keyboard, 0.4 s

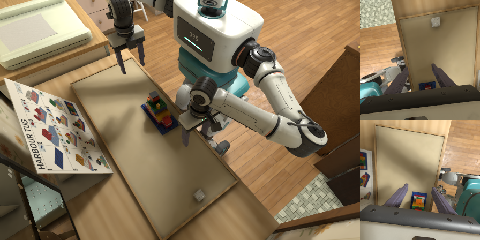R -189 637 680, 0 100 0, 82 0 58, 80. L 73 682 364, 0 100 0, -82 0 -58, 80. Base. Camera 816, 2 84 54, 100 -2 0

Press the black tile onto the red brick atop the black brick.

esc
